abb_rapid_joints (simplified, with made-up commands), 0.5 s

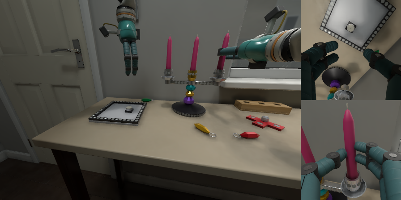R joints 119 75 -117 126 -26 -65 -140, 626 -173 231, 97 26 -1, 26 -97 -1, 10, tips 0 -14 144, 12 13 146, -12 13 146. L joints 133 58 -105 85 -65 77 78, 570 161 174, 0 0 -100, 87 50 0, 41, tips 0 29 146, 12 -28 146, -12 -28 147. Torso joints 395. Base. Head 10 20. Camera 188 16 202, 93 16 -34, 17 -98 0
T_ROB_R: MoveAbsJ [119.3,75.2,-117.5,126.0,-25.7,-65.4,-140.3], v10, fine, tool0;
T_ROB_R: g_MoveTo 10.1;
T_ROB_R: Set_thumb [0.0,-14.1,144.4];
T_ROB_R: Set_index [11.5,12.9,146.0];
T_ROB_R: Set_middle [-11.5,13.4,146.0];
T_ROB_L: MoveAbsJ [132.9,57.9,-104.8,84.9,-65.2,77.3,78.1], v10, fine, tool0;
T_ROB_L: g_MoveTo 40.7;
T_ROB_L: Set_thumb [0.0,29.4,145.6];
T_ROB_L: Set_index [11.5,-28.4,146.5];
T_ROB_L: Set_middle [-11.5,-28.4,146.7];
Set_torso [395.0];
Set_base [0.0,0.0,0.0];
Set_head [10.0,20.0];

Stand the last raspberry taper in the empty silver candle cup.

T_ROB_R: MoveAbsJ [120.1,74.8,-118.7,126.0,-25.8,-65.7,-139.6], v10, fine, tool0;
T_ROB_R: g_MoveTo 0.0;
T_ROB_R: Set_thumb [0.0,11.3,131.0];
T_ROB_R: Set_index [11.5,-8.1,135.7];
T_ROB_R: Set_middle [-11.5,-8.0,136.3];
T_ROB_L: MoveAbsJ [133.0,58.0,-104.8,85.0,-65.2,77.4,78.1], v10, fine, tool0;
T_ROB_L: g_MoveTo 40.9;
T_ROB_L: Set_thumb [0.0,29.9,145.6];
T_ROB_L: Set_index [11.5,-29.0,146.5];
T_ROB_L: Set_middle [-11.5,-28.5,146.6];
